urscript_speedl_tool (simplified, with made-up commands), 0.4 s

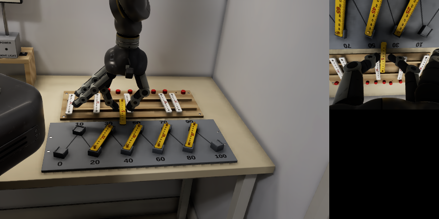R -73 468 814, -3 100 -1, -99 -3 -13, 20, tips 0 -23 176, 30 125 157, 0 21 178, -30 124 157. Camera 520, 5 50 86, 100 -10 0

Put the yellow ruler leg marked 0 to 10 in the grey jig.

speedl(in_tool([-0.001, -0.001, 0.006, 0.00, 0.00, 0.00]), a=5)
rq_move(221)
set_thumb([0.000, 0.000, 0.000])
set_index([0.000, 0.000, 0.000])
set_middle([0.000, 0.000, 0.000])
set_ring([0.000, 0.000, 0.000])
